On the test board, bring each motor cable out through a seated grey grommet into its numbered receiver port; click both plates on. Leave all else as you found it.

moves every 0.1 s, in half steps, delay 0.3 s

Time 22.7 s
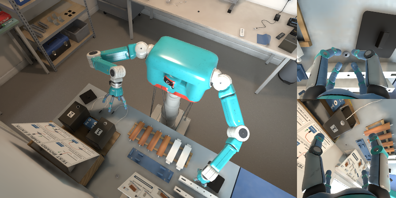C558 R452743391486587453596500470126t500427623i572500623m500572623r428500623e414723466 L587822297500600500597500524038t500525623i526500623m500475623r474500623e635754351

L501510502
L501504502
L501502502
hold
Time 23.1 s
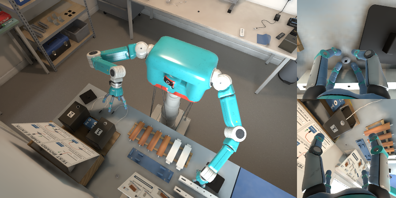C558 R452743391486587453596500470126t500427623i572500623m500572623r428500623e414723466 L587828297500600500597500524038t500525623i526500623m500475623r474500623e633757352

Lm500498500
Lt500495499i496500500m500503500r503500500
Lt500488499i489500500m500511500r511500500
L501500502t500488500i489500500
Lt500495500m500508500
Lt500498499i495500498m500504498r505500498
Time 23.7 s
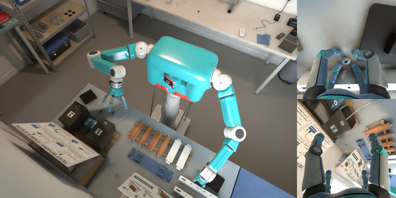C558 R452743391486587452596500470126t500427623i572500623m500572623r428500623e414723466 L587829297499600500597501524036t500525623i526500623m500475623r474500623e632757352

Lt500495496i493500496m500509495r509500495
hold
Lm500508496r508500496
Li495500498
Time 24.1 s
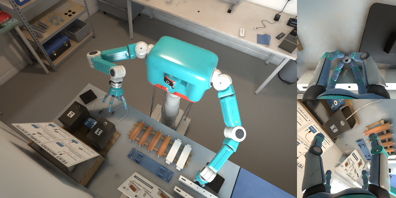C558 R452743391486587452596500470126t500427623i572500623m500572623r428500623e414723466 L587829297499600499597501524021t500517623i516500623m500482624r482500624e632757352

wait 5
L505484507
L508466514
L511444522
L511434532498504501500
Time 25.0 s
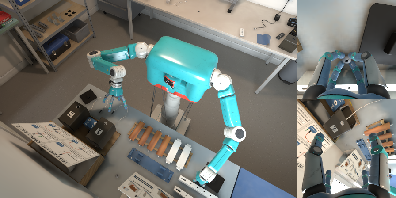C558 R452743391486587452596500471126t500427623i572500623m500572623r428500623e414723466 L587829297500600500597501524019t500516622i515500622m500483622r482500622e632757352

L495432541492514501500
L473434545486524503500
L461438548484530504500
L457442548483532505500
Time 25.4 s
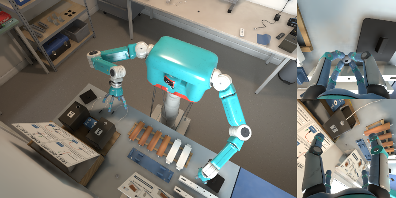C558 R452743391486587453596500471126t500427623i572500623m500572623r428500623e414723466 L589819301500600499597501523019t500516622i515500622m500483622r482500622e641754353

L456444546483534505500
L455446544482532503500
L453444545482532503500
L456444546483532505500
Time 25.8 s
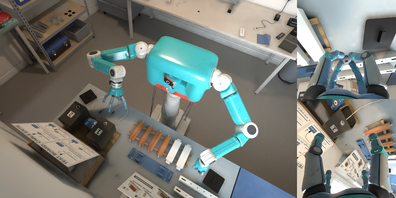C558 R452743391486587453596500470126t500427623i572500623m500572623r428500623e414723466 L582806311495599487600505502019t500516622i515500622m500483622r482500622e648750354

L458446545483534505500
L456446546483534505500
L455444544483532505500
L455444544483532505500
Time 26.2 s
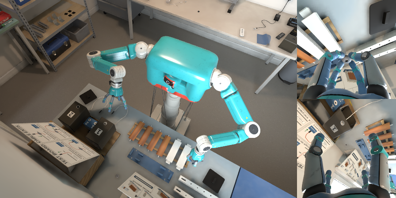C558 R452743391486587453596500470126t500427623i572500623m500572623r428500623e414723466 L572795320488596476597506477019t500516622i515500622m500483622r482500622e649747353

L457446543482532503500
L459450542483530505500
L467458535486526503500
L476468527490520502500
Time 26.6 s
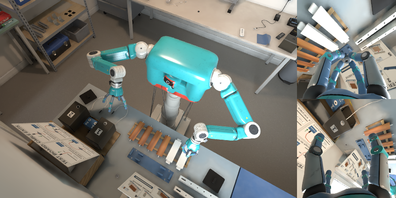C558 R452743391486587453596500470126t500427623i572500623m500572623r428500623e414723466 L562783330478592467588504453019t500516622i515500622m500483622r482500622e646744351

L488482513
L496492506
hold
hold
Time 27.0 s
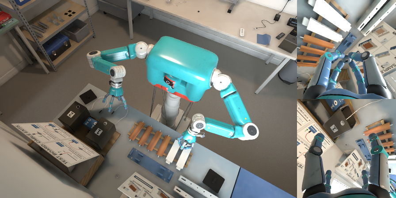C558 R452743391486587453596500470126t500427623i572500623m500572623r428500623e414723466 L555774337469587462578500437019t500516622i515500622m500483622r482500622e642742348

hold
B500500505
B500500513
B500500524
L503496503 B499501535
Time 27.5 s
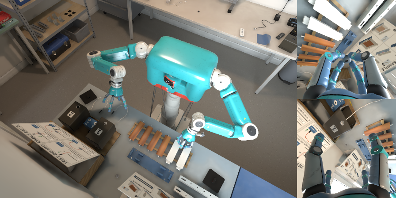C558 R452743391486587453596500470126t500427623i572500623m500572623r428500623e414723466 L554773338469587462577500436019t500516622i515500622m500483622r482500622e641742348

R503496501 B499502543
R502498499 L502498499 B500503550
B500504558
R502498499 L502498499 B499506565
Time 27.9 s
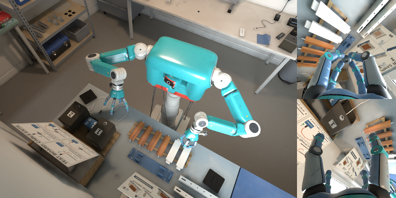C558 R455743386488587452597500476126t500427623i572500623m500572623r428500623e413723458 L561773338471587460581500441019t500516622i515500622m500483622r482500622e647742353

R503496501 L501496504498500501500 B499508570
B499510574
B499512578
L500498500 B500514582
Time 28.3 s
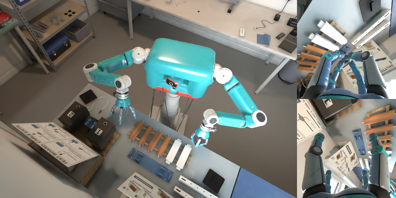C558 R468743370497587451600500493126t500427623i572500623m500572623r428500623e414723435 L579773341478587456589500455019t500516622i515500622m500483622r482500622e662742371

B501517583
R502498499 B502519582
L502498499 B502522579
B503524573
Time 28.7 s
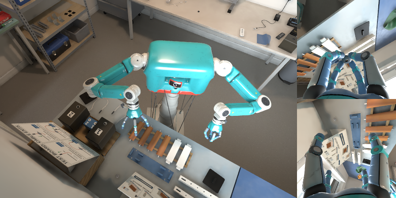C558 R487743354508587451599500515126t500427623i572500623m500572623r428500623e421723405 L603773350488587451597500476019t500516622i515500622m500483622r482500622e677742397

B503527567
B502529558
B501531550
Li496501498m499508496r508501496 B501533550
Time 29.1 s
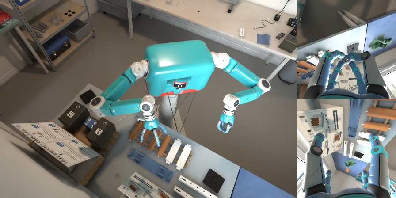C558 R514743340520587454592500539126t500427623i572500623m500572623r428500623e437723372 L627773365501587450600500501019t500516622i515500622m500483622r482500622e687742430

B501535546
L502500499 B501537534
R496498501 B500538524
B500539514
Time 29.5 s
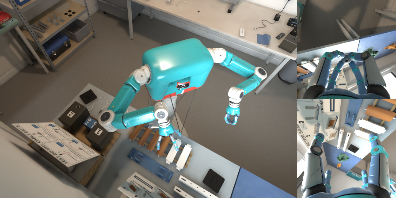C558 R534743333528587459584500555126t500427623i572500623m500572623r428500623e453723352 L640773379510587451598500519019t500516622i515500622m500483622r482500622e689742453

L498496501 B499540509
Li495501498m499508497r507501497
hold
hold
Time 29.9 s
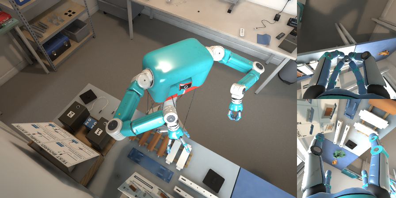C558 R545743331531587461579500562126t500427623i572500623m500572623r428500623e462723342 L647773385514587452596500528019t500516622i516500622m500483622r483500622e688742463

hold
R478514498501510502500t500504500i496500500m500496500r504500500 B500500500
R451530496501520504500t500512500i488500500m500488500r512500500
R428544492501528504500
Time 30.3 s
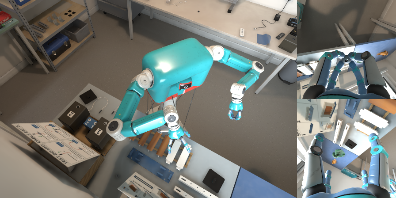C558 R545743331531587461578500562126t500427623i572500623m500572623r428500623e462723342 L647773385514587452596500528020t500516622i516500622m500483622r483500622e688742463

R421550491502532506500t500510499i489500499m500489499r511500499 L500496506
R417552492500534506500t500507499i490500499m500490499r510500499
R414556489502536506500t500506500i489500500m500489500r511500500 Li495501498r507501497
R410558486502538506500t500505500i488500500m500488500r512500500 Li495501498r507501497
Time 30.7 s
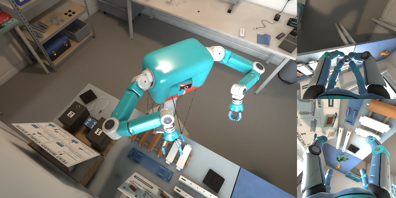C558 R534751329522588458587501548109t500438623i561500624m500561624r439500624e451725347 L647773384514587452596500527019t500516622i516500622m500483622r483500622e688742463

R410556486503538507500t500506500i487500500m500487500r513500500 L498498501i495501498r507501497
R412554486503536507500t500507500i488500500m500488500r512500500 L498498501i495501498r507501497
R412554484502536506500t500508500i488500500m500488500r512500500 Li495501498r507501497
R411556482504532505500t500508500i488500500m500488500r512500500 L497498499i495501498r507501497
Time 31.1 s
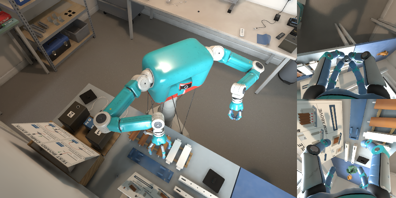C558 R518762327509589456596504527092t500445623i551500623m500551623r449500623e441725354 L647773385514587452596500528019t500516622i516500622m500483622r483500622e688742464

R412558479508526503500t500509500i488500500m500488500r512500500 Li495501498r507501497
R413558477513518501500t500511500i489500500m500489500r511500500 Li495501498r507501497
R412558475518510497500t500512500i495500500m500495500r505500500 Li495501498r507501497
R413558470523504493500t500512500i495500500m500495500r505500500 Li495501498r507501497
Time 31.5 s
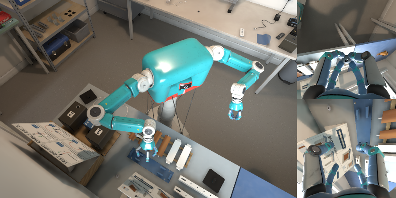C558 R498775323493590458600508501070t500454623i537500623m500537623r463500623e432721363 L647773385514587452596500528019t500516622i516500622m500483622r483500622e688742463

R416558467525502492500t500509500i499500500m500499500r501500500 Li495501498r507501497
R419558464525500492500t500507498i485500495m500485495r515500495 Li495501498r507501497
R420558461525500492500t500502500i499500500m500499500r501500500 Li495501498r507501497
R421558459524500495500t500506498i491500497m500491497r509500497 Li495501498r507501497
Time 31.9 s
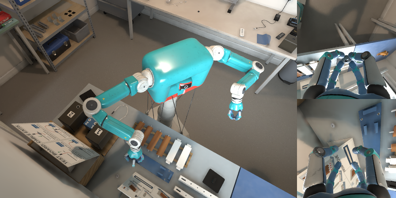C558 R480788318492595471600507493047t500467623i528500623m500528623r472500623e426715371 L647773385514587452596500528019t500516622i516500622m500483622r483500622e688742463

R427556458522500495500t500516494i482500491m500482491r518500491 Li495501498m500509496r507501497
R442544467519500494500t500501500i500500501m500500501r500500501 Li495502498r507501497
R458530476513500495500t500496502i509500503m500509503r491500503 Li495502498r507502497
R478514487506500498500 Li495502498r507502497
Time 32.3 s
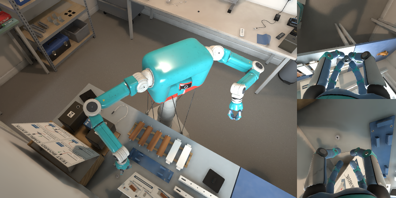C558 R462801309497599489600502494035t500473622i522500622m500522622r478500622e426721370 L647773385514587452596500528019t500516622i516500622m500483622r483500622e688742463

R492504497 Li496502498r507502497
Rt500499501 Li496502498r507502497
Li495502498r507502497
R498500501 Li495502498r507502497
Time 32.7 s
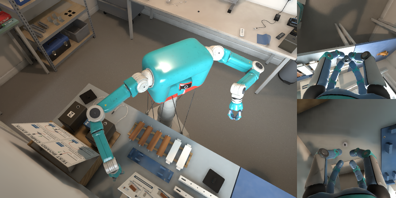C558 R453809304501600500600499494033t500475622i522500622m500522622r478500622e429730367 L647773385514587452596500528019t500516622i516500622m500483622r483500622e688742463

R498520501 Li495502498r507502497
R496544500 Li496502498r507502497
R495562498 Li496502498r507502497
R495568498 Li496502498r507502497
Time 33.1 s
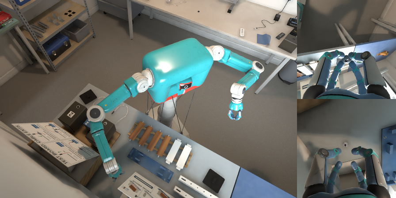C558 R453809304500600500600500494038t500474623i526500623m500526623r474500623e429730367 L647773385514587452596500528019t500516622i516500622m500483622r483500622e688742463

R496558500 Li495502498r507502497
R497544499 Li495502498r507502497
R498532501501500502500 Li496502498r507502497
R500522500 Li496502498r507502497
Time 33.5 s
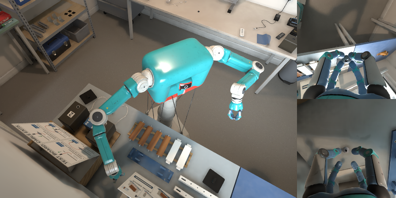C558 R452822303500600500600500494038t500474623i526500623m500526623r474500623e432738366 L647773385514587452596500528019t500516622i516500622m500483622r483500622e688742463

R500512500 Li496502498r507502497
R500508500 Lt500495498i496502498r507502497
Li496502498r507502497
Li496502498r507502497
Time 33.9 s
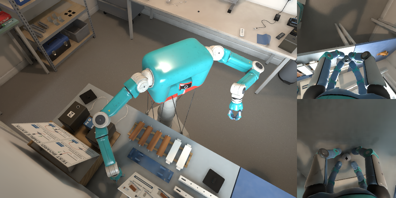C558 R452830303500600500600500494038t500474623i526500623m500526623r474500623e434744365 L647773385514587452596500528019t500516622i516500622m500483622r483500622e688742463

Rm500500501 Li496502498r507502497
Ri500500501 Li496502499r507502498
Rt500504500i497500501m500497501r503500501 Li496502499r506502498
Rt500512500i489500500m500489500r511500500 Li496502498r507502497
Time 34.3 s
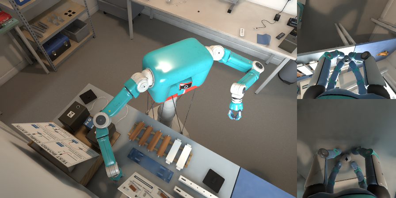C558 R452830303500600500600500494038t500474623i526500623m500526623r474500623e435744365 L647773385514587452596500528019t500516622i516500622m500483622r483500622e688742463

Rt500512500i488500500m500488500r512500500 Li496502498r507502497
R496504501t500503499i496500499m500497499r503500499 Li496502498r507502497
Rt500505498i492500497m500492497r508500497 Li496502499r507502497
Rt500507496i490500495m500489495r510500495 Li496502499r507502497
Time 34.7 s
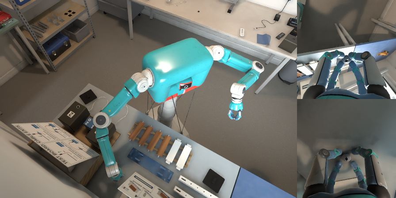C558 R452830303500600500600500494032t500478623i524500623m500523623r477500624e435744365 L647773385514587452596500528019t500516622i516500622m500483622r482500622e688742463

R499502503t500507497i491500496m500489496r510500496 Li496502499r507502497
Rr508500497 Li496502498r507502497
Li496502498r507502497
Rm500492497 Li496502498r507502497
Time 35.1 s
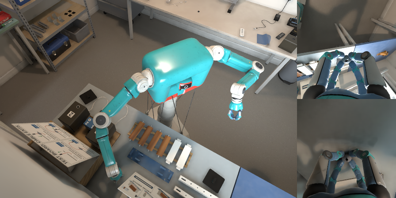C558 R452831303500600500600500494019t500484623i517500622m500517622r483500622e435744365 L647773385514587452596500528019t500516622i516500622m500483622r482500622e688742463

Li496502498r507502497
Li496502498r507502497
Li496502498r507502497
R499498503 Li496502498r507502497
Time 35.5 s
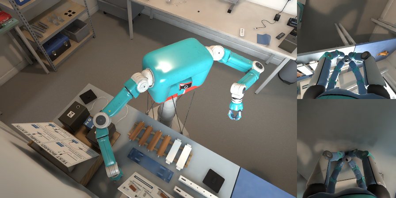C558 R452831303500600500600500494018t500485622i516500622m500516622r484500622e435744365 L647773385514587452596500528019t500516622i516500622m500483622r482500622e688742463

R499484503 Li496502499r507502497
R499466503 Li496502499r507502497
R504442505497498499500t500504498i494500498m500490496r509500496 Li496502499r507502497
R515428511497496499500 Li496502498r507502497
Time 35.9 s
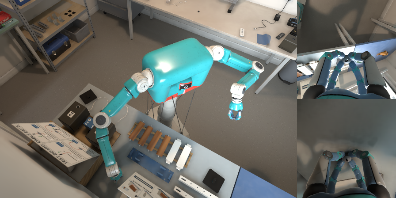C558 R452831303500600500600500494018t500485622i516500622m500517622r484500622e435744365 L647773385514587452596500528019t500516622i516500622m500483622r482500622e688742463

R539432527493488499500 Li496502498r507502497
R565442543488482496500t500503499i495500498m500492496r507500497 Li496502498r507502497
R579448552487480494500t500502500i497500499m500494497r505500498 Li496502498r507502497
R585450550485480495500t500503499i496500498m500492496r506500497 Li496502498r507502497
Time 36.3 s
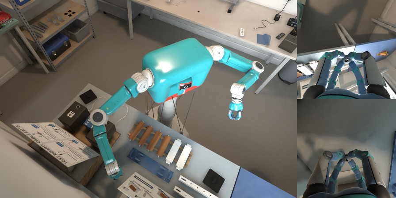C558 R453820304500600499600500495017t500485622i515500622m500517623r484500623e431737367 L647773385514587452596500528019t500516622i516500622m500483622r482500622e688742463

R589452544485478495500t500502499i497500499m500494497r505500497 Li496502498r507502497
R592452541486478493500 Li496502498r507502497
R593454538487478494500 Li496502498r507502497
R594454535487480494500 Li496502499r507502497
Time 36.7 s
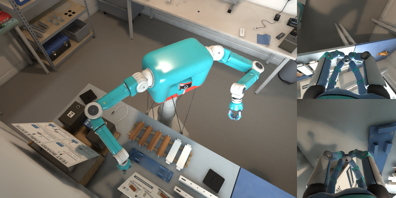C558 R469809314503599489600498509018t500485623i516500622m500516623r484500623e425726371 L647773385514587452596500528019t500516622i516500622m500483622r482500622e688742463

R594454531487480494500 Li496502499r507502497
R596456528485480495500 Li496502499m500508496r507502497
R597456528485480495500 Li496502498r507502497
R597456526487480494500 Li496502498r507502497
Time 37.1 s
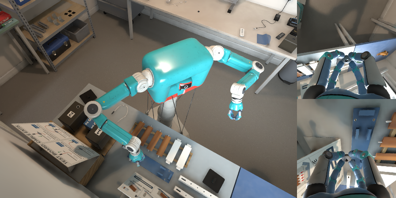C558 R489799322510597480597495525018t500485622i516500622m500517622r484500622e426724370 L647773385514587452596500528019t500516622i516500622m500483622r482500622e688742463

R596456524488480496500 Li496502498r507502497
R598456523487480494500 Li496502498r507502496
R600458522487482494500 Li496502498r507502496
R598458523487482494500 Li496502498r507502496
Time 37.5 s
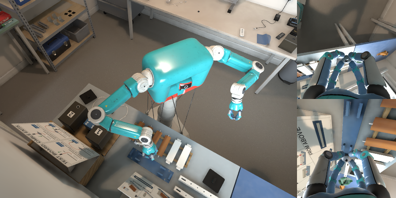C558 R510790327517594472591496540018t500485622i516500622m500517622r484500622e432731364 L647773385514587452596500528019t500516622i516500622m500483622r482500622e688742463

R595458522488482496500 Li496502498r507502497
R590460520488482496500 Li496502498r507502497
R573466516490486497500 Li496502498r507502497
R553474513492490497500 Lt500494497i496502498r507502497
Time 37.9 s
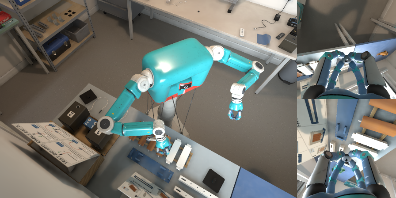C558 R532781332525590465585497553018t500485622i516500622m500517622r484500622e446740353 L647773385514587452596500528019t500516622i516500622m500483622r482500622e688742463

R527486508495494498500 Li496502498r507502497
R508494503 Li496502498r507502497
Li496502498r507502497
Li496502498r507502497
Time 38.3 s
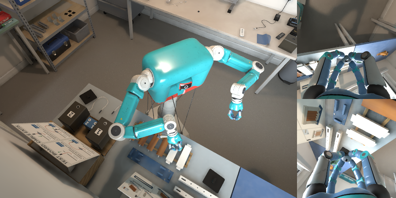C558 R548774335531587461579500562018t500485622i516500622m500517622r484500622e461743346 L647773385514587452596500528019t500516622i516500622m500483622r482500622e688742463

Li496502498r507502497
Li496502499r507502498
Li496502499r507502498
R498500501 Li496502498r507502497
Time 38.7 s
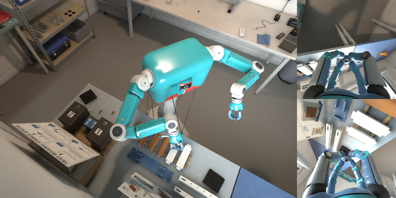C558 R549773335531587461578500563018t500485622i516500622m500517622r484500622e462743346 L647773385514587452596500528019t500515622i516500622m500483622r482500622e688742463

Li496502498r507502497
Li496502498r507502497
Li496502498r507502497
Ri496499499m499493497r505499498 Li496502498r507502497
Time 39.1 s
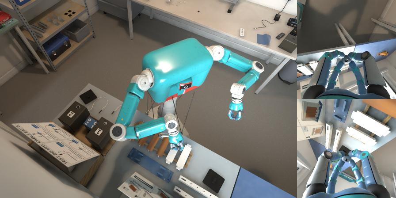C558 R549774335531587461578500563018t500485622i516500622m500517622r484500622e462743346 L647773385514587452596500528019t500515622i516500622m500483622r482500622e688742463

Li496502498r507502497 B498500500
Li496502498r507502497 B491500500
L499496503i496502499r507502497 B480500500
Li496502499r507502497 B470500503
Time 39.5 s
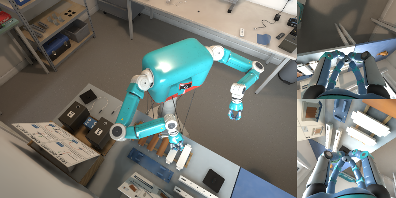C558 R549774335531587461578500563018t500485622i516500622m500516622r484500622e462743346 L647773385514587452596500528019t500515622i516500622m500483622r482500622e688742463

Li496502499r507502497 B461499505
Li496502498r507502497 B453499505
Li496502498r507502497 B446499505
Li496502498r507502497 B440499504
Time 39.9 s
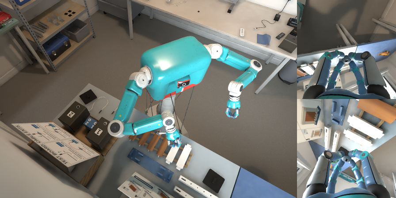C558 R544774342531587461578500562018t500485622i516500623m500516622r484500622e457743354 L643774391514587452596500527019t500515622i516500622m500483622r482500622e684742469

Li496502498r507502497 B435499503
Li496502498r507502497 B432499503
Li496502498r507502497 B431499503
Li496502498r507502497 B433499502
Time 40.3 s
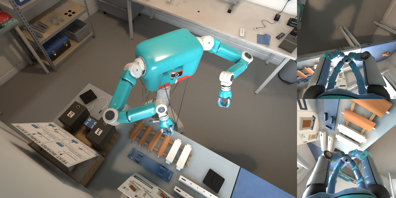C558 R534774363531587461578500562018t500485622i516500623m500516622r484500622e448743373 L633774412514587452596500528019t500515622i516500622m500483622r482500622e674742490

R499496503i496499498m499493497r505499498 Li496502499r507502497 B436499501
Ri496499498m499493497r505499498 Li496502499r507502497 B440499501
Ri496499498m499493497r505499498 Li496502499r507502497 B445499501
Ri497499498m499493497r506499498 Li496502498r507502497 B453499500
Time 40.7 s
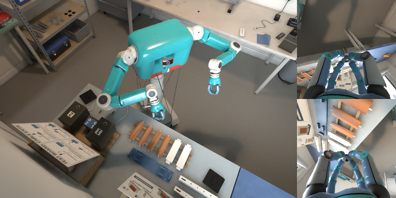C558 R521774389531587461578500563018t500485622i516500623m500516622r484500622e435743399 L620773439514587452596500528019t500515622i516500622m500483622r482500622e661742517

Ri497499498m499493497r506499498 Li496502498r507502497 B462499499
Ri497499499m499493497r506499498 Li496502498r507502497 B471500499
Ri497499499m499493497r506499498 Li496502498r507502497 B482500499
Ri497499499m499493497r506499498 Li496502498r507502497 B492500498
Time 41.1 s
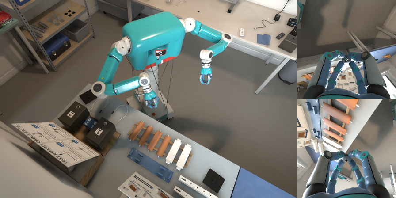C558 R511773410532586461578500563018t500485622i516500622m500516622r484500622e424743419 L609773460514586452596500528019t500515622i516500622m500483622r482500622e650742538

Ri496499499m499493497r505499498 Li496502498r507502497 B495500492
Ri496499498m499493497r505499497 Li496502499r507502497 B491500481
Ri496499498m499493497r506499497 L497496503i496502499r507502497 B484500467
R494494507500500500500i497499498m499493497r506499497 Li496502499r507502497 B478499455
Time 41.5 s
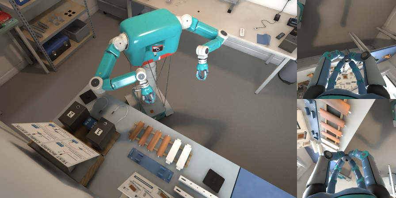C558 R507773417532586461578500563018t500485622i516500622m500516622r484500623e420743427 L605773468514586452596500529019t500515622i516500622m500483622r482500622e646742546

Ri497499499m499493497r506499498 L497496503i496502498r507502497 B473499443
R498498501i497499499m499493497r506499498 L499498498i496502498r507502497 B468498430
Ri497499499m499493497r506499498 Li496502498r507502497 B464498418
R497496503i497499499m499493497r506499497 L497496503i496502498r507502497 B461497408
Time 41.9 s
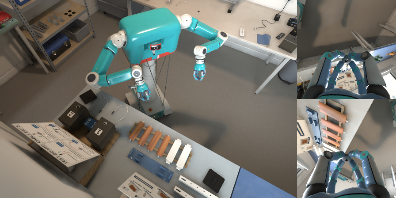C558 R497773424529587459582500558018t500485622i516500622m500516622r484500622e411743439 L598773467511587451598500522019t500515622i516500622m500483622r482500622e644742543

Ri497499499m499493497r506499497 Li496502498r507502497 B459496400
Ri497499499m499493497r506499497 L499498498i496502498r507502497 B459495397
Ri496499498m499493497r505499497 Li496502498r507502497 B461494398
Ri496499498m499493497r505499497 Li496502499r507502497 B463493401
